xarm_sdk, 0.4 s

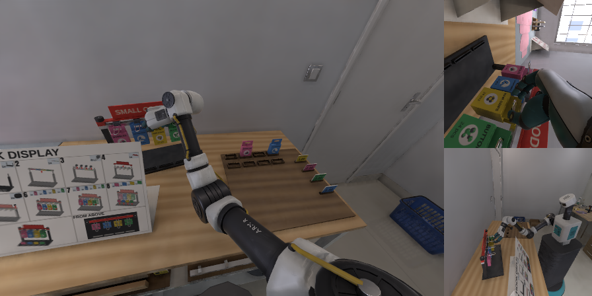R 725 -108 204, 76 -1 -65, 2 100 0, 30, tips 15 24 124, 23 69 125, 6 69 125, -10 40 66, -21 39 60. Base. Head -31 33. Camera 129 -48 539, 65 -43 -62, -51 -86 6
arm.set_servo_cartesian([725.2, -107.8, 204.3, -180.0, 49.2, 179.1])
arm.set_gripper_position(262)
arm.move_thumb(14.7, 24.4, 124.3)
arm.move_index(23.4, 69.1, 125.3)
arm.move_middle(6.3, 68.9, 125.1)
arm.move_ring(-10.0, 40.2, 66.0)
arm.move_little(-21.3, 39.2, 59.5)
base.move(0.0, 0.0, 0.0)
head.move(-30.8, 32.5)

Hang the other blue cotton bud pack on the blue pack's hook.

arm.set_servo_cartesian([718.5, -107.5, 215.1, -179.9, 49.1, 179.2])
arm.set_gripper_position(320)
arm.move_thumb(14.7, 18.4, 124.3)
arm.move_index(23.4, 75.1, 125.3)
arm.move_middle(6.3, 75.0, 125.1)
arm.move_ring(-10.4, 40.2, 65.3)
arm.move_little(-21.1, 39.3, 59.7)
